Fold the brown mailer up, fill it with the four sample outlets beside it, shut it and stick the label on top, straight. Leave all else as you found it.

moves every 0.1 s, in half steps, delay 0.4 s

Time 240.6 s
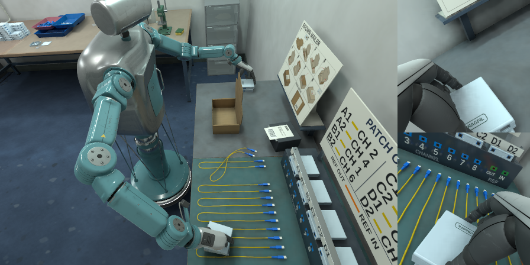C547 R499694306513595528595496468062t515493623i515597625m506543574e418613330 L559694534501595469400504508063t515507624i515400625m506456574e464652565

Rm500500497 Lt500486502i500514502m500500497
Rm500500497 Lt500483502i501517502
Rm500500497 Lm500500497
Rt501514502m500500497 Lt501482501i501518501m500500497
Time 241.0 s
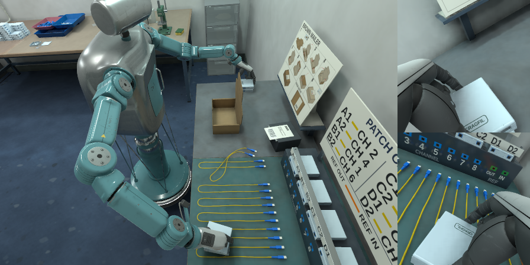C547 R499694306513595528595496468058t515495625i515593626m506544572e418613330 L559694534501595469400504508058t515503624i515405625m506456574e464652565

Lm500500497
Rm500500497 Lm500500497
hold
Ri500485501m500500497 Lm500500497
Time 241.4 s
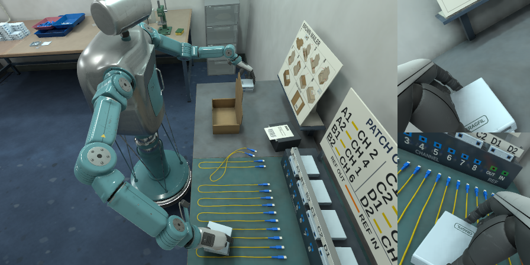C547 R499694306513595528595496468058t515496625i515594626m506544568e418613330 L559694534501595469400504508055t515502625i515406626m506456571e464652565

hold
hold
R500490500m500501499 L500494500t500483501m500500497
R500458500 L500474498
